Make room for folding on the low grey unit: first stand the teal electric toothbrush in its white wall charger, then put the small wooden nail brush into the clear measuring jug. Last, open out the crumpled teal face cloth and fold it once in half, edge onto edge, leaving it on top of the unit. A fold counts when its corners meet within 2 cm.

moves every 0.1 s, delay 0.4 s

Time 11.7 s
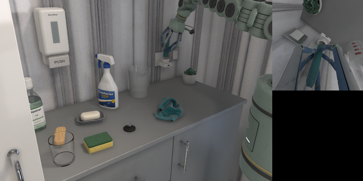C522 R549573596473588539407485467023t500486691i518494691m512517691r489515691l486495691e586502515

Ri484506494m486486493l514507494
Ri484506494m486486493l513507494
Ri484506494m486486493l513507494
R500502500i484506494m486486493l513507494
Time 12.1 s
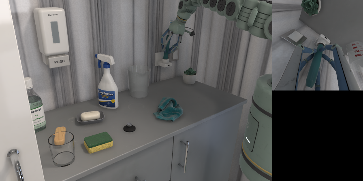C522 R549575595473588538407485467023t500486691i518494691m512517691r489515691l486495691e586503515

R500504500i485506494m486486493l513507494
R500506500i485506494m486486493l513507494
R500505500i485506494m486486493l513507494
R500505500i485506494m486486493l513507494
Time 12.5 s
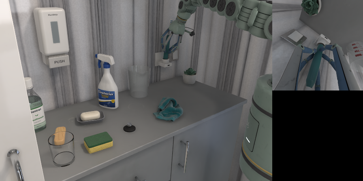C522 R549576595473588538407485467023t500486691i518494691m512517691r489515691l486495691e586503515

R500505500i485506494m486486493l513507494
R500506500i485506494m486486493l513507494
R500506499i485506494m486486493l513507494
R500506499i485506494m486486493l513507494
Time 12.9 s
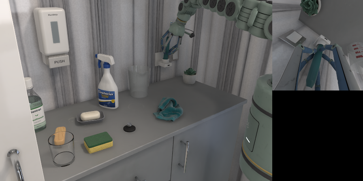C522 R549578595473588538407485467023t500486691i518494691m512517691r489515691l486495691e586504515

R500506500i485506494m486486493l513508494
R500506500i485506494m486486493l513508494
R500500500i485506495m486486493r511484493l513508495
Ri485506495m486486493r510485493l513508495
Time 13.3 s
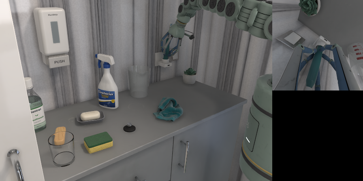C522 R549581595473588538407485467023t500486691i518494691m512517691r489515691l486495691e586505516

Ri485506495m486486493r511484493l513508495
Ri485506494m486486493r511484492l513508494
Ri485506494m486486493r511484492l513508494
Ri485506494m486486493r511484492l513508494
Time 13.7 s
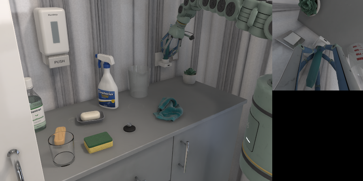C522 R549581595473588538407485467023t500486691i518494691m512517691r489515691l486495691e586505516

Rt500511496i489505496m489490495r508488495l510506496
R499500502t500504499i496502499m496496499r503496499l503502499
R498500504t500499500i501500500m500501500r500501500l499500500
Rt500499500i501500500m501501500r499501500l499500500
Rt500498500i502499500m501501500r499501500l499500500
Rt500498500i502499500m501502500r499501500l498499500
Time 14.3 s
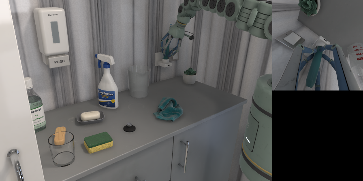C522 R549581595473588538407485467023t500486691i518494691m512517691r489515691l486495691e586506516

Rr499501499
hold
Ri499500500m499499500
Ri498501500m498498500
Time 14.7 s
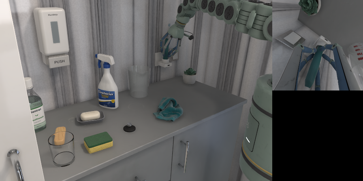C522 R548581596473588538407485467028t500484692i520493691m513519692r487517692l484495692e585508517

Rm498497500
Rt500498500l499500500
hold
hold
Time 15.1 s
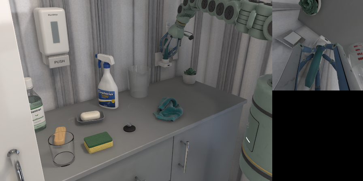C522 R548581596473588538407485467030t500483692i521493691m514519692r487518691l482494692e585507516

hold
Rt500498500i501500500m501501500r499501501l498499500
Rt500491500i507498500m504506500r496506501l492497500
Rr496506500
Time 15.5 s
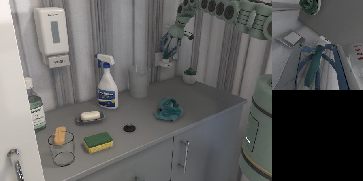C522 R548581596473588538407485467030t500481692i520494691m513517692r487519691l481494692e585507516

Ri506498500r498503500
hold
hold
hold
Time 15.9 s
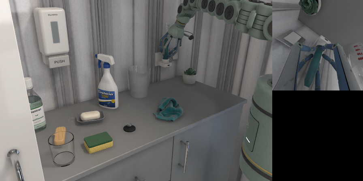C522 R548581596473588538407485467042t500473692i525492691m516522692r483523692l475492692e585507516

hold
R501489498t500495500i505499500m503504500r497504500l495498500
R502478496t500489500i510497500m506509500r494508500l490497500
R504469494r494508500
R507468491l494498500
R510464486
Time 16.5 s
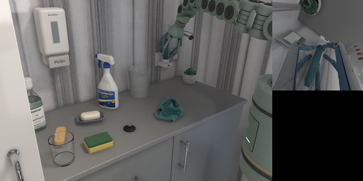C522 R548581596473588538407485467045t500472692i527491692m517523692r483523692l473491692e586506516

R514461480
R515462476499501500500
R513466472498502500500
R505475464497504501500
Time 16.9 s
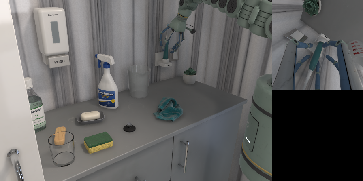C522 R550568593472588539407485467066t500461692i537488692m523531692r477532692l463488692e588493512

R496485456496506503500
R485498449495508505500
R476509445494510507500
R471515443494511507500
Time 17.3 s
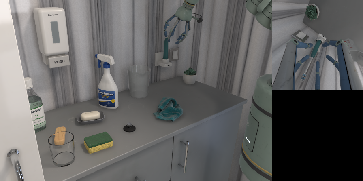C522 R556553582472588539406484469066t500461692i537488692m523532692r477532692l463488692e596474501

R471516443494512507500
R471516443494512508500
R471515443493512508500
R471516443493511508500
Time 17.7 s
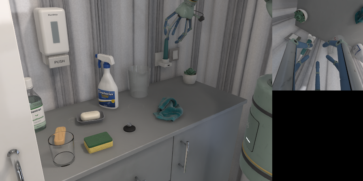C522 R548553560470588538405475483066t500461692i537488692m523532692r477532692l463488692e596464487

R470517445494511508500
R467517446493512508500
R463518449493512507500
R458519453493511507500
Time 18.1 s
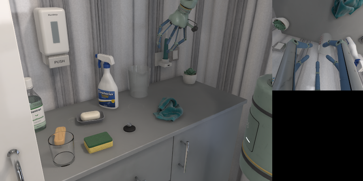C522 R536560536468587536407464502066t500461692i537488692m523532692r477532692l463488692e588461472

R455519455493511507500
R454519457493511508500
R453519458493511508500
R453518458493511508500
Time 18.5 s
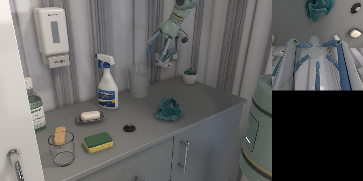C522 R521567514465587535413456522066t500461692i537488692m523532692r477532692l463488692e574464457

R453519458493511507500
R454519458493511507500
R453518460493511508500
R453519462494511508500
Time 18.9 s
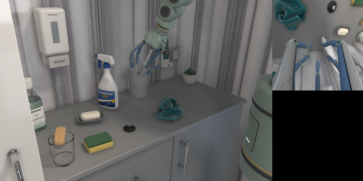C522 R502575496462586533423450540066t500461692i537488692m523532692r477532692l463488692e558472443

R452520464494510508500
R451523468493508507500e481536499
R449526473493507506500e474534515
R446525481494506506500e469534522
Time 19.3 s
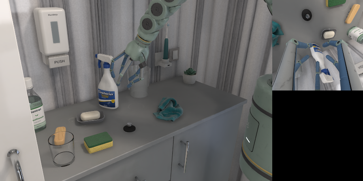C522 R482584478459585532436448557066t500461692i537488692m523532692r477532692l463488692e546484429

R446525487495506505500e465536520
R448525491496505505500e464541515
R450526494497505504500e466546506
R456523496498505504500e471548499
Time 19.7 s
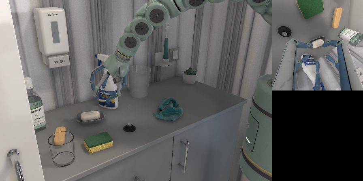C522 R461594464457585531449448569066t500461692i537488692m523532692r477532692l463488692e536500431

R465518499499504504500
R478512503
R490505505501501502500
hold
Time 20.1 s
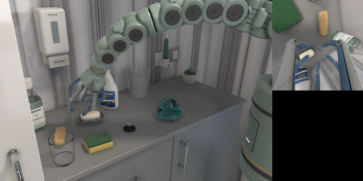C522 R440604459455585529457451576066t500461692i537488692m523532692r477532692l463488692e522519434

hold
hold
R500500502
hold
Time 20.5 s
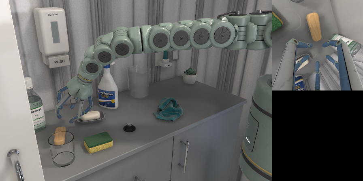C522 R432609458454584529460451578066t500461692i537488692m523532692r477532692l463488692e519529433

hold
R499499502
hold
hold
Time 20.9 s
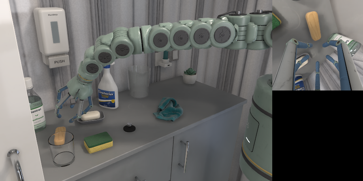C522 R432609459454584530461451577066t500461692i537488692m523532692r477532692l463488692e519529433

hold
Rt500514501i518494501m493490501r507490501l512504501
Rt500511502i521493501m494492502r506492502l509503502
Rt500512502i521493501m494492502r506492502l510503502
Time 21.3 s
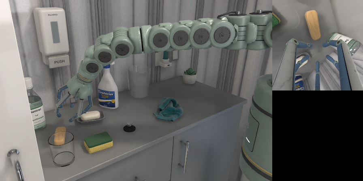C522 R432609459454583530461450578066t500461692i537488692m523532692r477532692l463488692e519529434

Rt500515499i521493499m493490500r507490500l512504500
Rt500516498i519494499m492488499r508488499l513504499
Ri515495499m491488498r509488498l514505498
Rr506492498
hold
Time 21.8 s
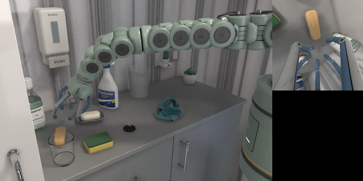C522 R432609459454583530461450577043t500474694i559481693m517523694r483523694l473491694e519529434

hold
hold
hold
R500500499
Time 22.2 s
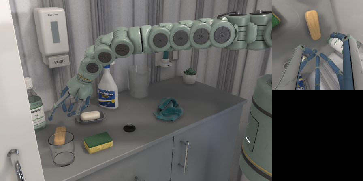C522 R432609459454583530461450577011t500489692i577475692m507510692r493510692l488496692e519529434

hold
R500501499
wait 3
R499509501
R498519502
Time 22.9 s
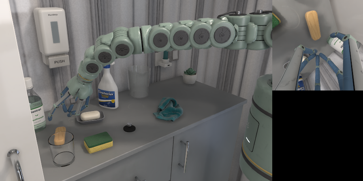C522 R432609459454583530461450577010t500489692i577475692m507509692r493509691l489496692e519529433

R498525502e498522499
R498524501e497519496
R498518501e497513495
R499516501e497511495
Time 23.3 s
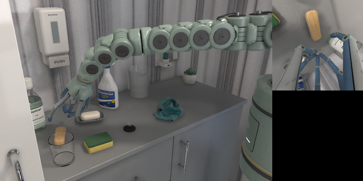C522 R431612460454584530461451578010t500489692i577475692m507509692r493509691l489496692e518534434

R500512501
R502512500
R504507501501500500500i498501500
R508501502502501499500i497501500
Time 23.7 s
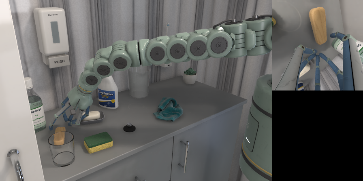C522 R431621460454584530461451578010t500489692i577475692m507509692r493509691l489496692e517540432

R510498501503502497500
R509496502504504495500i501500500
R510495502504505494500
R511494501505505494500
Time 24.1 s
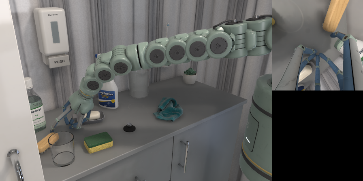C522 R433624461454583531461450577010t500489692i577475692m507509692r493509691l489496692e517539431

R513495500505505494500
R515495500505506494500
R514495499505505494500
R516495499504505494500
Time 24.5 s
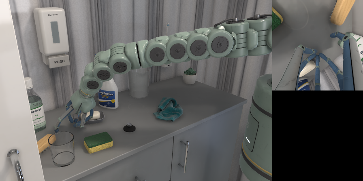C522 R437622462462584538462448577010t500489692i577475692m507509692r493509691l489496692e517539427

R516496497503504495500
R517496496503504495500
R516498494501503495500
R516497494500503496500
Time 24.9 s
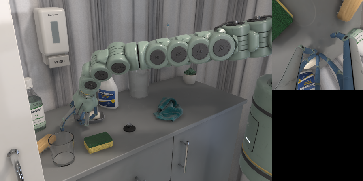C522 R444620462472584546463446576010t500489692i577475692m507509692r494509691l489496692e516539422

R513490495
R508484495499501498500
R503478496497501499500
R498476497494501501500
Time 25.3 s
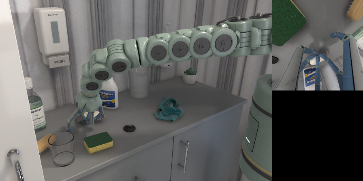C522 R451619460479585549463447576010t500489692i577475692m507509692r493509691l489496692e516533419

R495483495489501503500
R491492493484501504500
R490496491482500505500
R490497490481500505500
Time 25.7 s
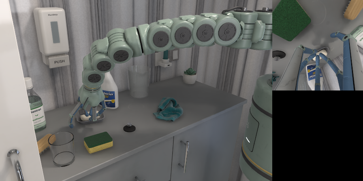C522 R453610458480587546464450579010t500489692i577475692m507509692r494509691l489496692e517523420

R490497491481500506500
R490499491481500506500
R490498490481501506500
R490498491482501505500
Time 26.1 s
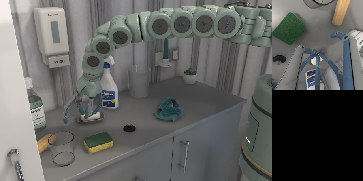C522 R449608453474594524467468589010t500489692i577475692m507509692r494509691l489496692e518517429

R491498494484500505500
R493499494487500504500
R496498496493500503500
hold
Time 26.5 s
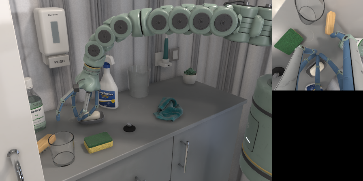C522 R444607447467594500470490595010t500489692i577475692m507509692r494509691l489496692e519517440

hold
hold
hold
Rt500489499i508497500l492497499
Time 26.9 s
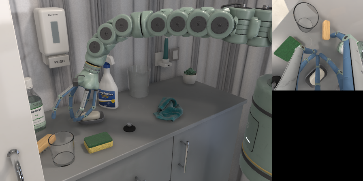C522 R442607445463592489470500596010t500489692i577475692m507509692r494509691l489496692e520519445

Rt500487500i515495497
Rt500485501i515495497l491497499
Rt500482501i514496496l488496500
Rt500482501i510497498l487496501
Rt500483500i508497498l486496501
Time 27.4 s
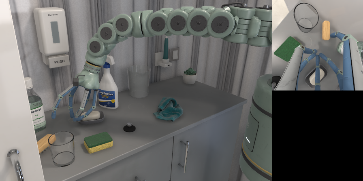C522 R442607445463592489470500596014t500483691i582473692m507509692r494509691l486495691e520519445

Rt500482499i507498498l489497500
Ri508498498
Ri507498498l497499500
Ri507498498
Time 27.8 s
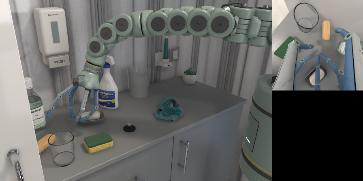C522 R442607445463592489470500596029t500460692i599468688m507509692r494509691l471491691e520519445

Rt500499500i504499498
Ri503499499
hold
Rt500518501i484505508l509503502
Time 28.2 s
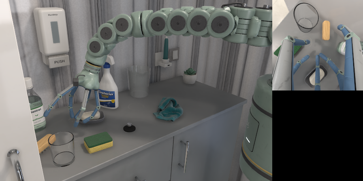C522 R442607445463592489470500596039t500445691i611464684m507509692r494509691l463488691e520519445

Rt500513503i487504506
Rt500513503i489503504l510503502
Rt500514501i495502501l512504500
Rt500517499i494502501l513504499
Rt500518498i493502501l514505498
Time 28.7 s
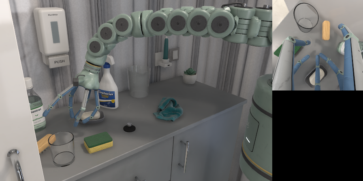C522 R442607445463592489470500596031t500458693i601467689m507509692r494509691l469490693e520519445

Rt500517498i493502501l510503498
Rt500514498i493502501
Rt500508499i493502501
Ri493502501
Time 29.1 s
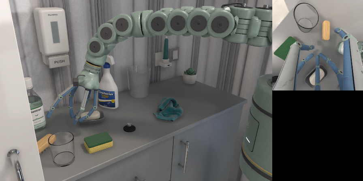C522 R442607445463592489470500596019t500475693i593470691m507509692r494509691l483495693e520519445

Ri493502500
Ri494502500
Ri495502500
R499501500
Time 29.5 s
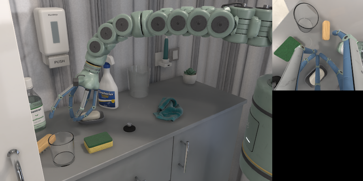C522 R442607445463592489470500596010t500489691i585473692m507509692r494509691l489496691e520519445

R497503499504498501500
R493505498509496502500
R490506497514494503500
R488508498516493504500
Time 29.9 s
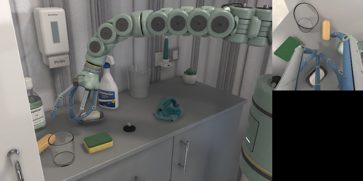C522 R442607445463592489470500596010t500489691i578475692m507509692r494509691l489496691e520519445

R488508498517493505500
R488509498517493505500
R489509497517493505500
R489510497516493504500
